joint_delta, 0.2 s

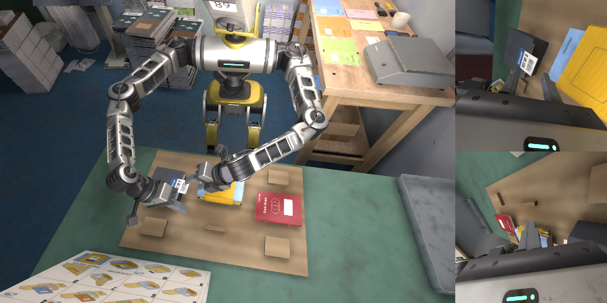R joints 89 27 -95 48 -49 70 18, 609 -117 127, 5 64 -77, -6 -77 -64, 0. L joints 80 13 -81 66 -68 61 -137, 516 -96 124, -7 -71 -70, -1 70 -71, 43. Torso joints 359. Base. Camera 847 43 790, -58 -5 -81, -9 100 0

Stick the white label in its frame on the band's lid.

R500500500499500500500500 L498474503468497510447500 B500500500
